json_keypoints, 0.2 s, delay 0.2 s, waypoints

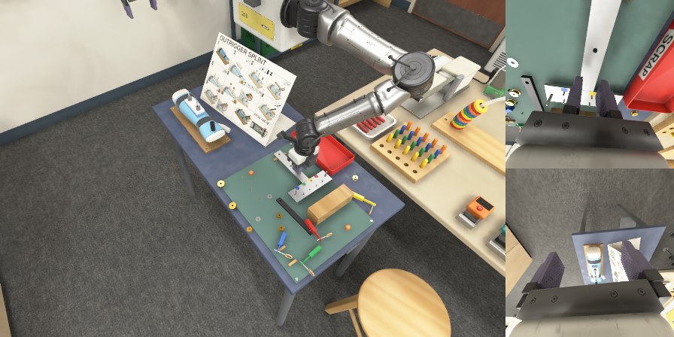R 380 -360 341, 0 0 -100, -100 -1 0, 94. L 274 474 59, 0 0 -100, -100 7 0, 25. Base. Camera 817 871 927, -38 -46 -80, -77 64 -1
{"right": {"points": [379.8, -359.8, 460.6, 436.9, -359.1, 340.6, 322.9, -360.4, 340.5]}, "left": {"points": [273.2, 473.9, 178.7, 251.2, 475.3, 58.7, 295.9, 472.4, 58.8]}, "base": [0.0, 0.0, 0.000]}

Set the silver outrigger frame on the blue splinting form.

{"right": {"points": [379.5, -359.6, 460.2, 436.6, -358.9, 340.2, 322.6, -360.2, 340.1]}, "left": {"points": [273.5, 473.8, 178.7, 240.9, 475.9, 58.6, 306.5, 471.7, 58.7]}, "base": [-0.5, 0.0, 0.000]}
